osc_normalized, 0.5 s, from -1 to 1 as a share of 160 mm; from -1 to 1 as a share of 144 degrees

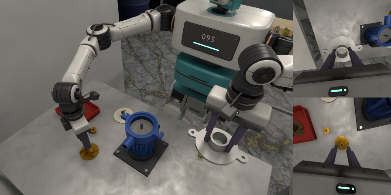R 598 -230 78, 0 1 -100, 30 95 1, 38. L 425 186 259, 0 0 -100, 5 -100 0, 51. Base. Camera 785 188 708, -59 -41 -69, -59 81 2

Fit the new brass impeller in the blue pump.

[-0.008, -0.003, -0.257, 0.000, 0.000, 0.000, 0.40, 0.000, 0.000, 0.000, 0.000, 0.000, 0.000, 0.37, 0.000, 0.000, 0.000]
